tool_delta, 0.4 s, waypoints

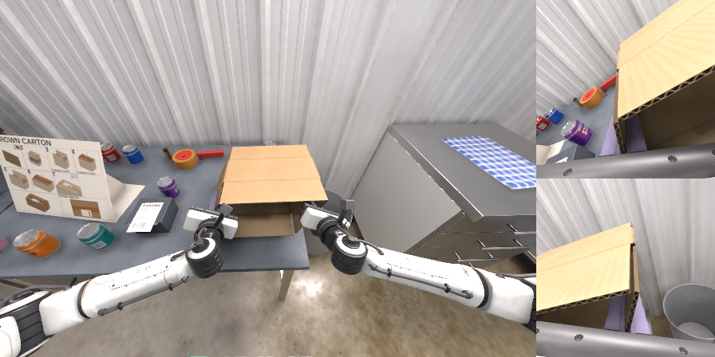R 128 478 386, -16 37 92, 90 43 -2, 3. L -173 476 379, -17 37 92, 90 43 -1, 3. Base. Head 0 46. Camera 1366, 0 72 70, 100 0 0

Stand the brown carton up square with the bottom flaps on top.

R537471472483473465501 L539469471482473464501 B500500500
